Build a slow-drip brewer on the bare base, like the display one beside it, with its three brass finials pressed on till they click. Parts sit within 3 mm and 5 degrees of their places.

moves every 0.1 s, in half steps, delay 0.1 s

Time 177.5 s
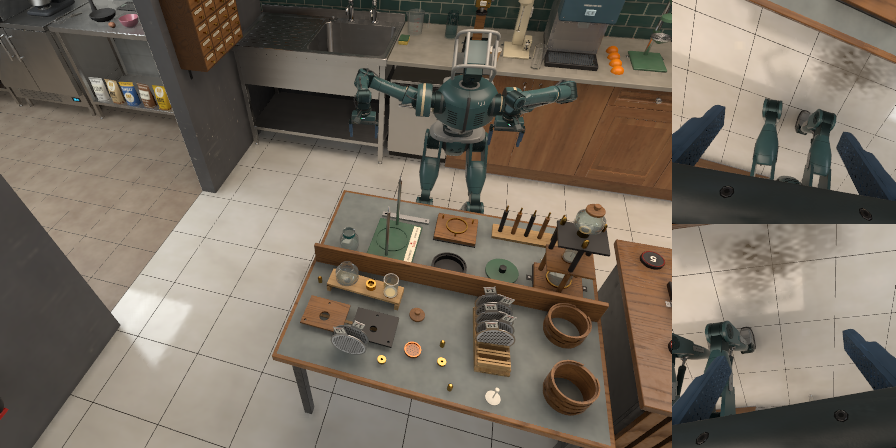C546 R516815698500600500401500516110e518776771 L665793644500600501401500516110e731751679

hold
R500496500 L500496500
R500486500e500486500 L500486500e500486500
R500472500e500470500 L500472500e500470500
R500460500e500460500 L500460500e500460500
R500452500e500458498 L500450500e498456500
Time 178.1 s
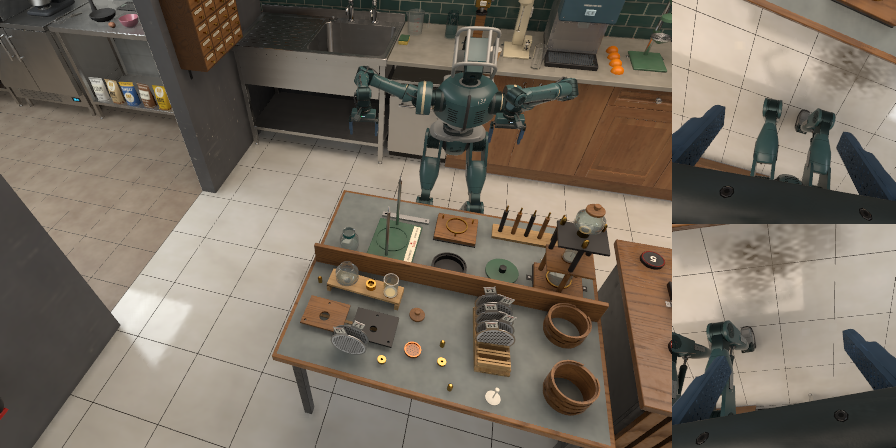C546 R516810698500600500401500516110e518773771 L666788645500600501401500516110e731748679

R500448500e500456498 L500448500e498456500
R500454500e500458498 L500454500e500458500
R500460500e500460500 L500460500e500458500
R500462500e500458500 L500462500e500458500
R500458500e500458500 L500458500e500458500
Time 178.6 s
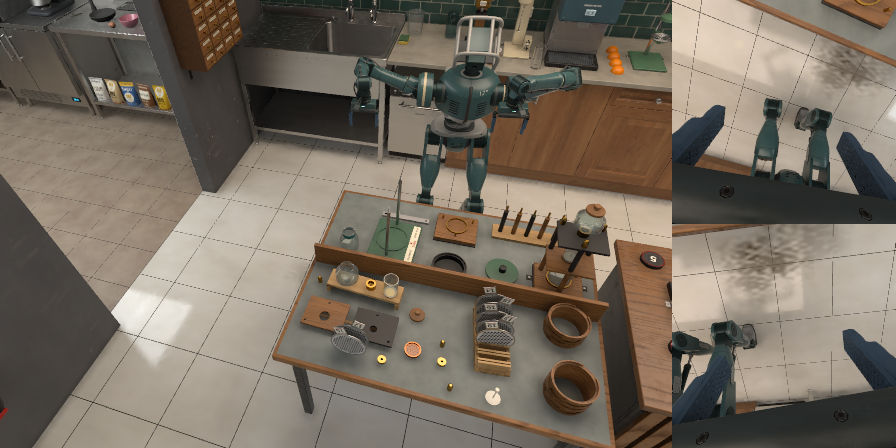C546 R516797698501600500401500516110e518759771 L665774644500600501401500516110e731734679

R500458500e500458500 L500458500e500458500
R500460500e500458500 L500460500e500458500
R500460500e500458500 L500460500e500458500
R500458500e500458500 L500458500e500460500
R500462500e500460500 L500462500e500462500
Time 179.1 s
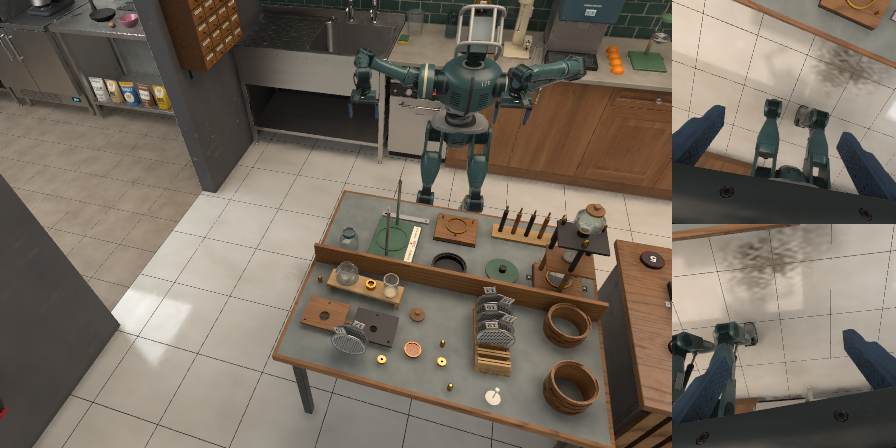C546 R516785698500600500401500516110e518748771 L665763644500600501401500516110e731723679

R500472500e500462502 L500472500e502464500
R500484500e500474502 L500486500e504476497
hold
hold
hold
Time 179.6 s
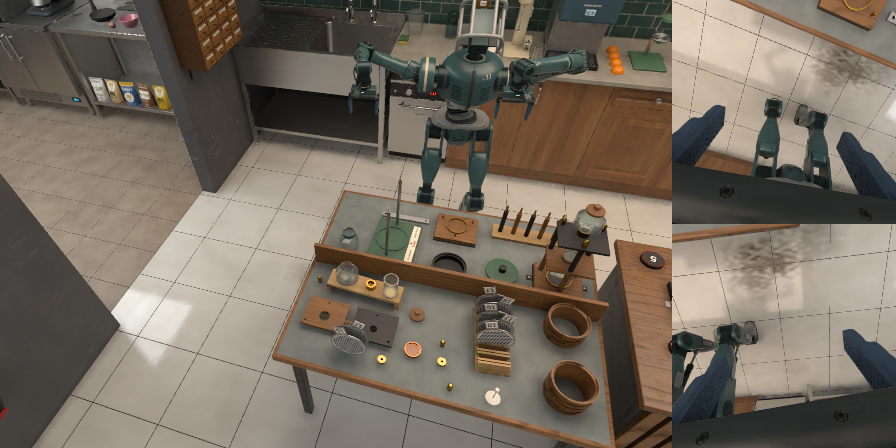C546 R516781698500600500401500516110e518743771 L666759644500600501401500516110e732718679

hold
R504502499 L502500502
R522516498 L518518509
R544534496 L538540518
R564548496 L556558526
R577556496 L565568533e574536525
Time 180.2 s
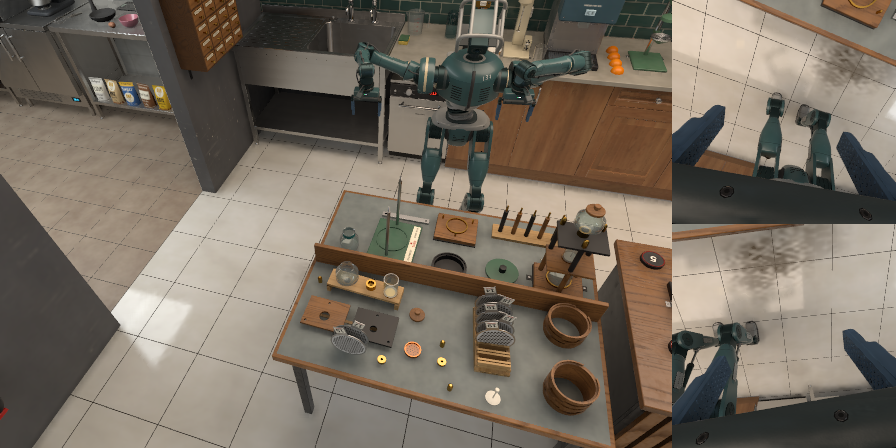C546 R521785698500600500401500516110e518743772 L669763646500600501401500516110e736720680

R582560495 L567572535500500500500e575540531
R582562493 L567572535e571546532
R582562493 L567572535e569552534
R580560494 L569572534e566558539
R574556495 L569572534500500500500e563562543
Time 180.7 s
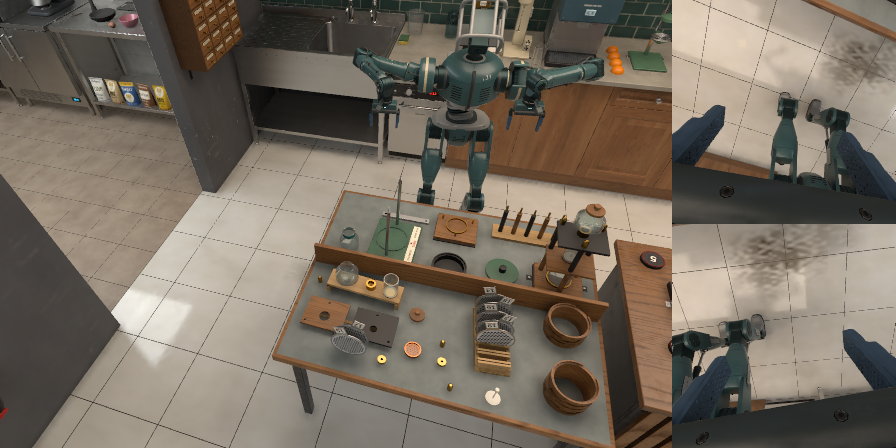C546 R542801697500600501401500516110e515749766 L688783656500600500401500516110e756732688

R564548496 L567572535
R548536495498500500500 L567572535
R532524496 L567572533
R518510499 L563566531
L554558529
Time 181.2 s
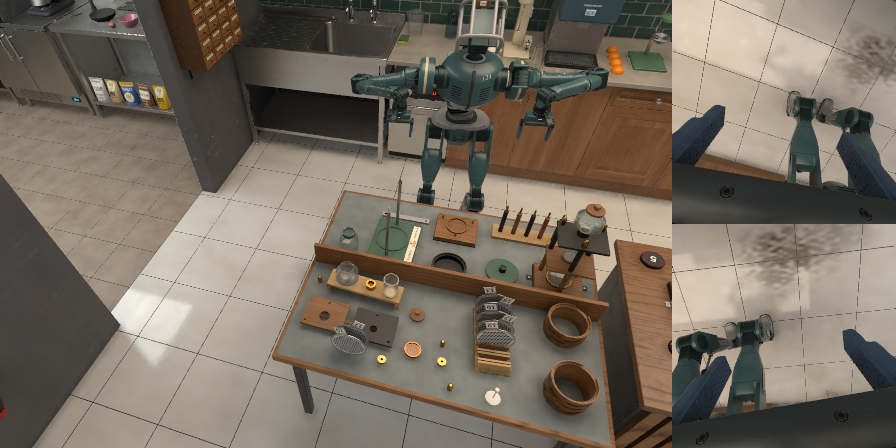C546 R558813695500600500401500516110e512776753 L706803665500600500401500516110e772752702

L540542521
L527528513
L513514506
L504504501
hold
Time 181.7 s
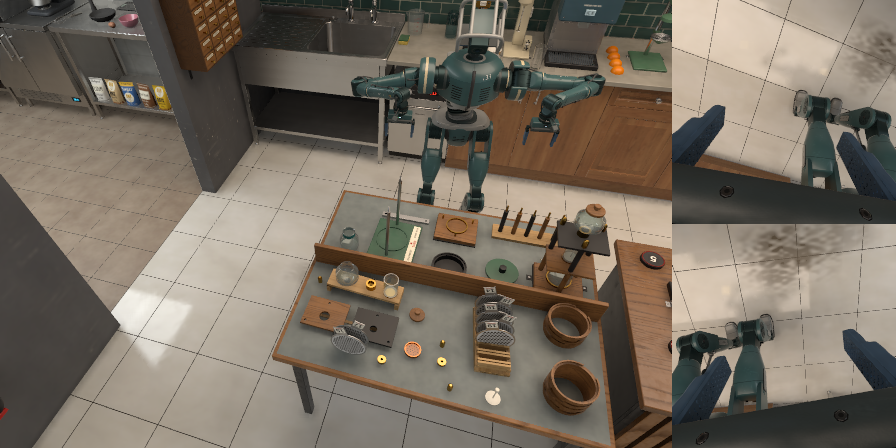C546 R559813695500600500401500516110e512777752 L716813670500600500401500516110e778764713

hold
R482514489
R461528475
R443540466 L500500500
R434546459
R429548456
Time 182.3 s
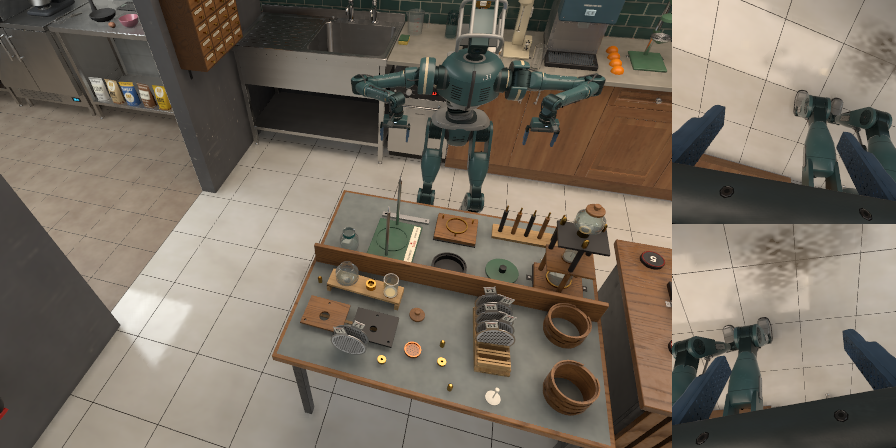C546 R551818691500600500401500516110e512775754 L716813670500600500401500516110e778764713

R431548454
R438544458
R447536465
R461526475
R474518482
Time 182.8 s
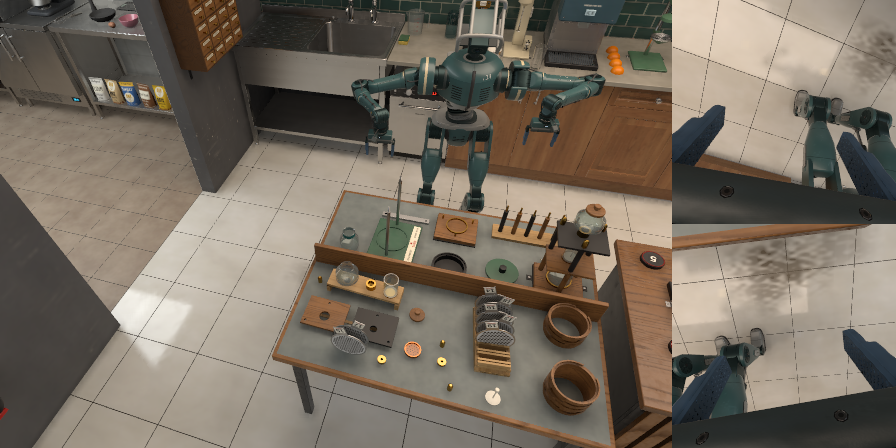C546 R533831679500600500401500516110e513783751 L716813670500600500401500516110e778764713

R486510490
hold
hold
hold
B503499501
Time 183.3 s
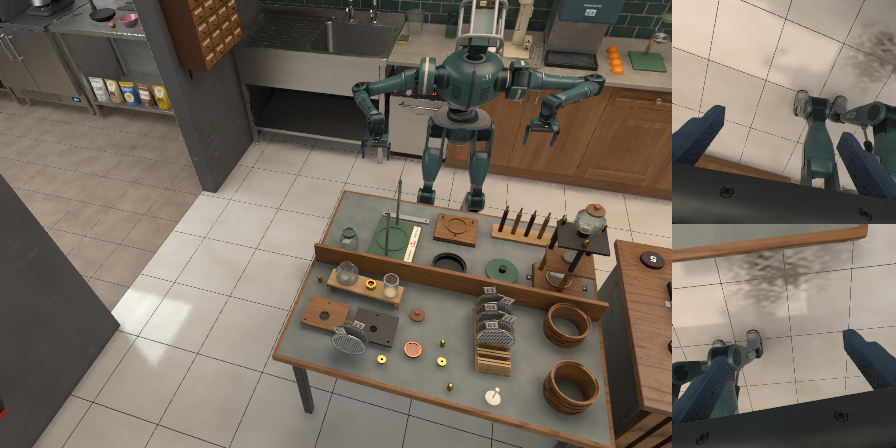C546 R530833677500600500401500516110e514784751 L716813670500600500401500516110e778764713

B510497503
B522493506
B533489509
B543486512
B551484514
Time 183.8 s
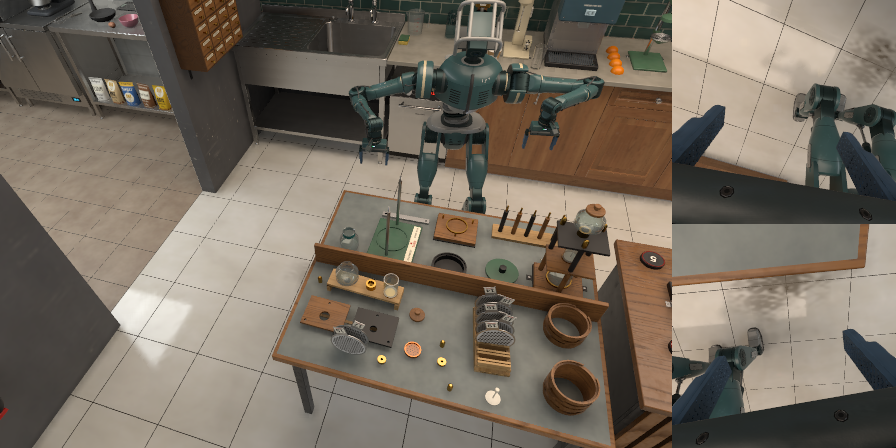C546 R527833665500600499401500514110e510784741 L713813661500600500401500514110e774764708

B557482515
B560481516
B562481517
B561481517
B557482516
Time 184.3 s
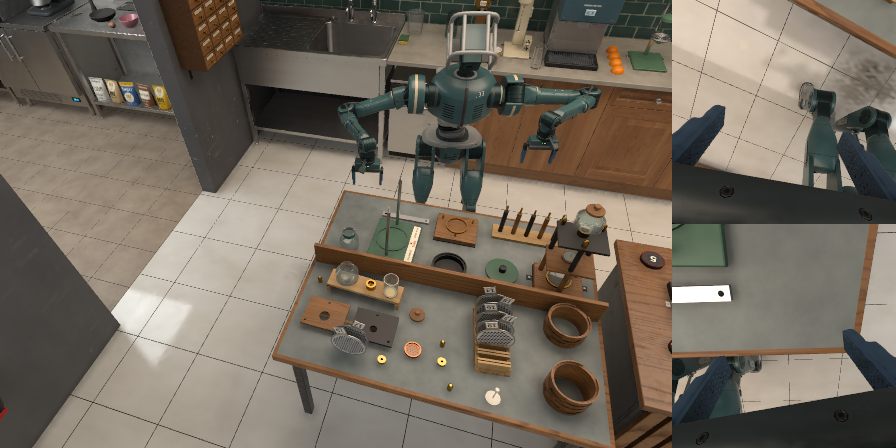C546 R517833623500600500400500507110e494784695 L703813632500600500400500507110e760764681

B551484514
B543486512
B534489510
B524492507
B513496503
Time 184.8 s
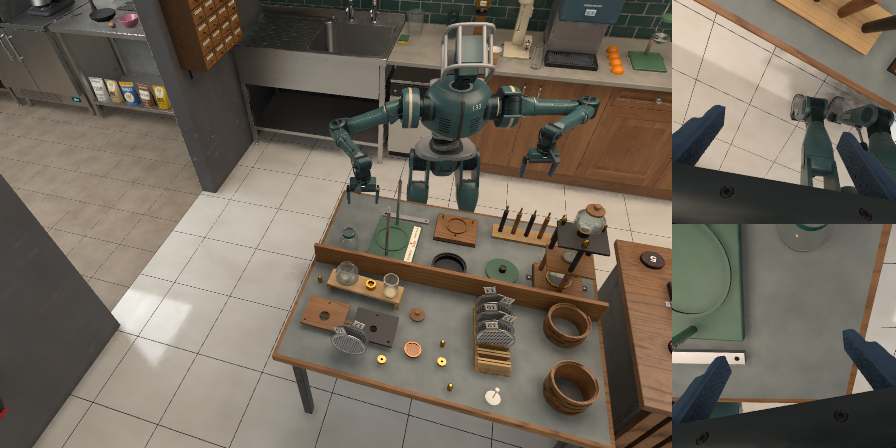C546 R512833598500600500400500503110e487784671 L698813615500600501400500503110e754764667

hold
L500498502498500500500
hold
L500500500
hold
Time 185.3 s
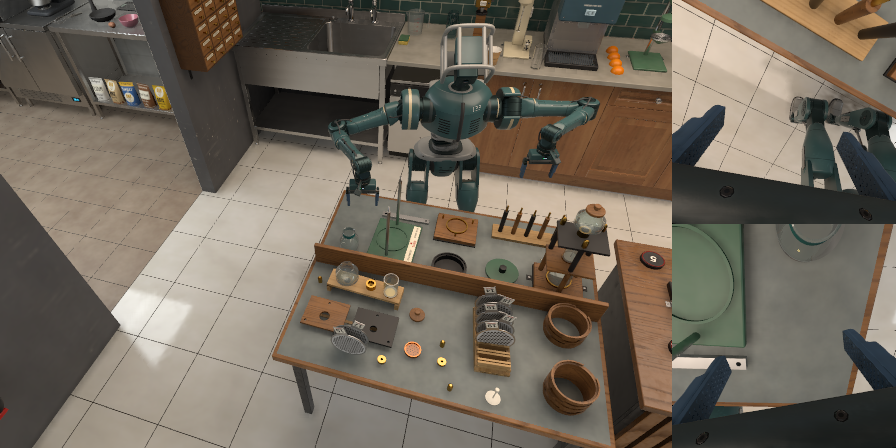C546 R512833597500600500400500503110e486784667 L698813613500600500400500503110e753764665

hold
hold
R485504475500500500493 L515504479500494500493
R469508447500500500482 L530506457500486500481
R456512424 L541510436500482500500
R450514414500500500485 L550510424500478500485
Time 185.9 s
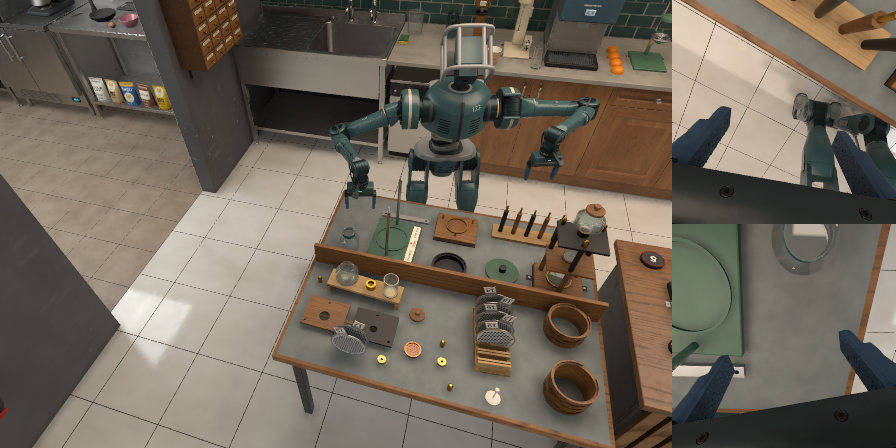C546 R509834591500600500400500503099e488789663 L701814609500600500400500498095e753763664

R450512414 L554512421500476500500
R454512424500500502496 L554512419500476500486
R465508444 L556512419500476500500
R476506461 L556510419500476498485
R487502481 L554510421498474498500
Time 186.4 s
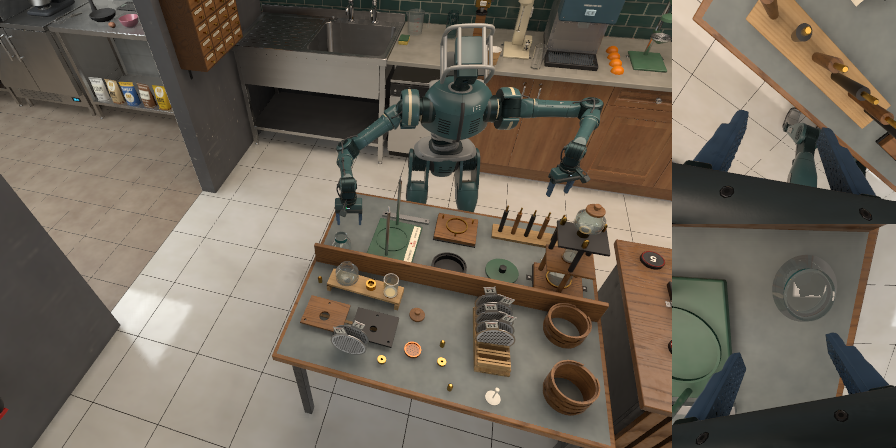C546 R497837570501600500400501502080e497795644 L715817587499600501403500476068e751758654

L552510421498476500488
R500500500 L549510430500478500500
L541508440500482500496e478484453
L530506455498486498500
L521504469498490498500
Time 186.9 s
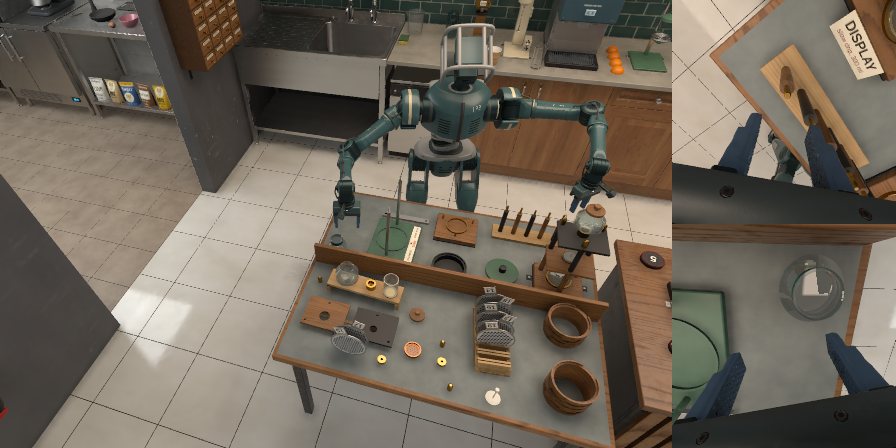C546 R496837568500600500400500502080e498795642 L728820568499600501410500457044e745754640

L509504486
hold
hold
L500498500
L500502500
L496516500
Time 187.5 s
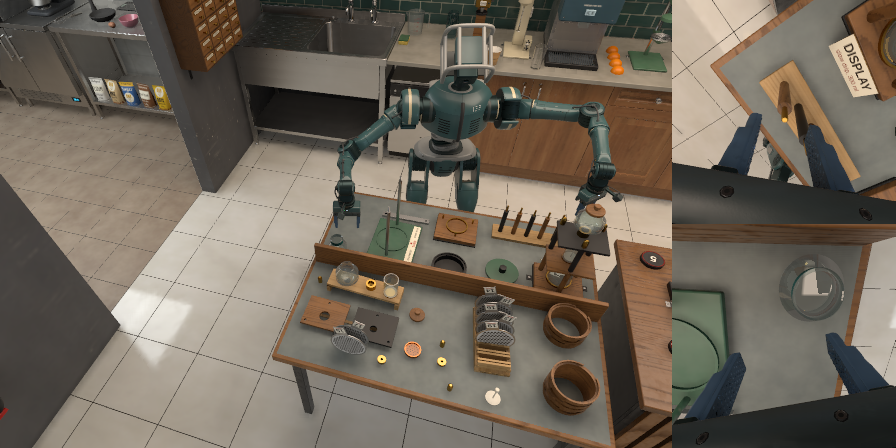C546 R495837568500600500400500503080e498795642 L731820564500600500412500453044e743753637

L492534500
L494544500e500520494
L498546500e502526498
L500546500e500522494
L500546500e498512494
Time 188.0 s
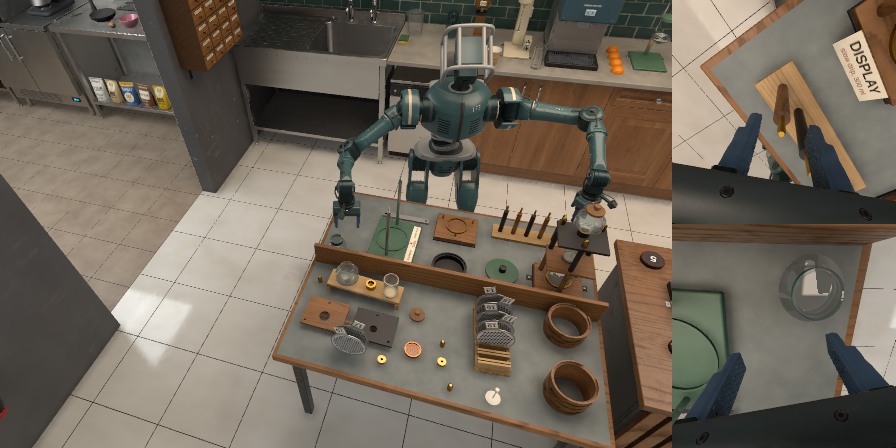C546 R495837568500600500400500503080e498795642 L730830564500600500412500453044e743757636

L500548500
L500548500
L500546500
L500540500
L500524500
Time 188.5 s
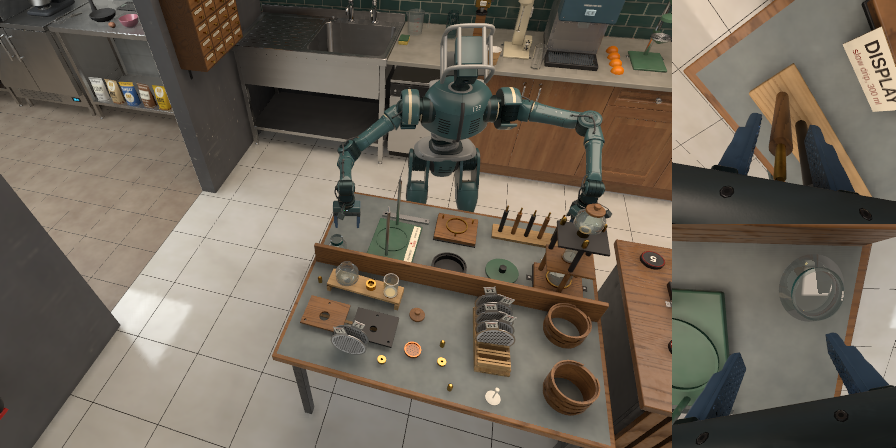C546 R495837568500600500400500503080e498795642 L730843564500600500412500453044e742761634

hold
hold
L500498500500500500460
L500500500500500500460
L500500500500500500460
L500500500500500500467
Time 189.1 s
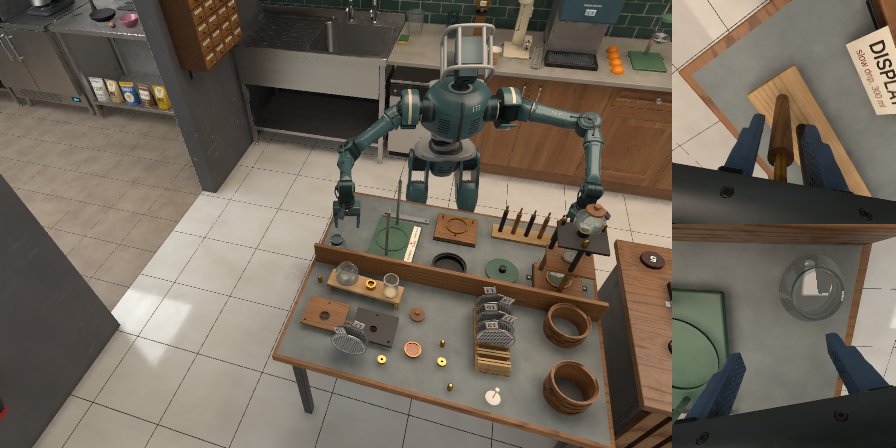C546 R495837568500600500400500503080e498795642 L730845564500600500412500453033e742762633

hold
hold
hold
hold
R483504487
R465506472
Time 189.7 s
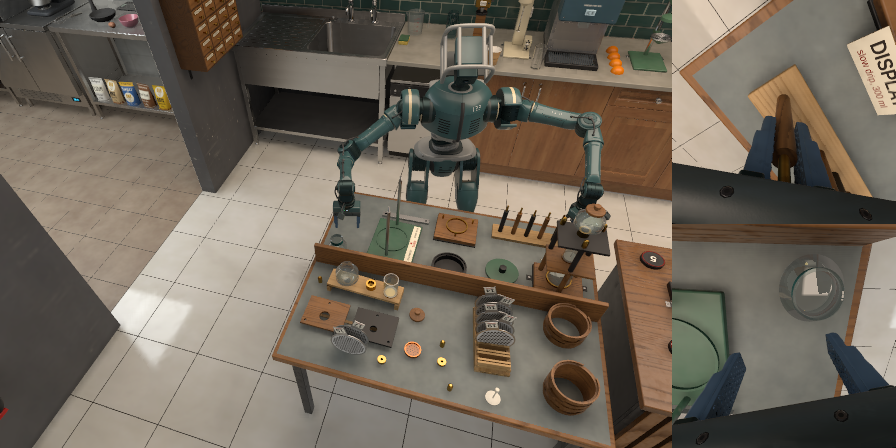C546 R495838568500600500400500502080e498795641 L730845564501600500412501453018e742762633

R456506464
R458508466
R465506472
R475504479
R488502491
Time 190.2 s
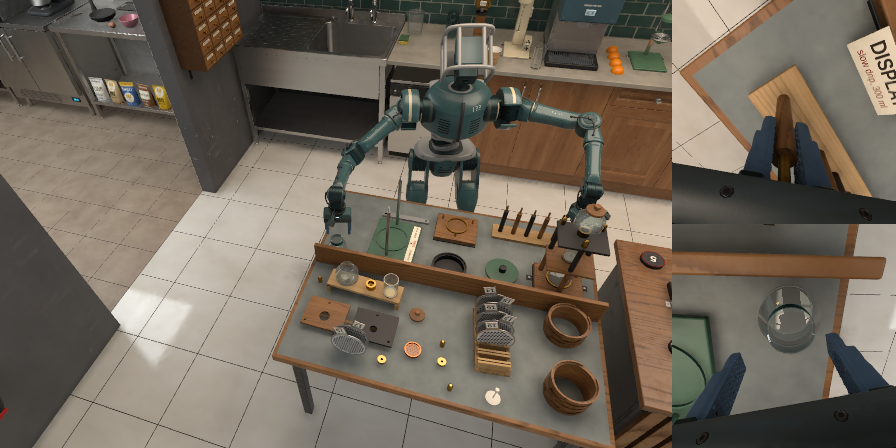C546 R485839560500600500400500503080e503792632 L730845564501600500412501453018e742762633

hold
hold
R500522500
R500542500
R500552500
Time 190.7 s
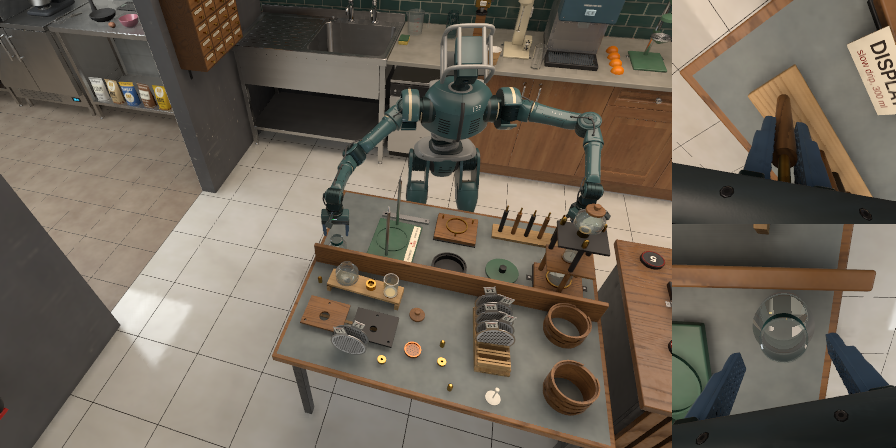C546 R484841559500600500400500503080e504792631 L730845564501600500412501453018e742762633

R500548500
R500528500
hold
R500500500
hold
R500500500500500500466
